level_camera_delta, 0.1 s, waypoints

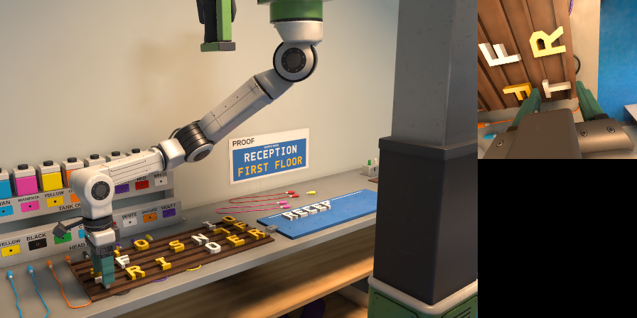R -351 507 951, 0 100 0, 58 0 -82, 64. Base. Camera 1406, -1 23 97, 100 2 0

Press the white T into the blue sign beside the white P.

R500515500499501499460 B500500500
